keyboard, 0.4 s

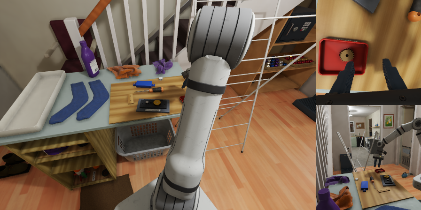R 160 492 616, -24 94 22, -51 -32 80, 47. Camera 567, 0 70 71, 100 0 0

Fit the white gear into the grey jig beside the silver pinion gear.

> a5 r5 w18 i7 q21 l17
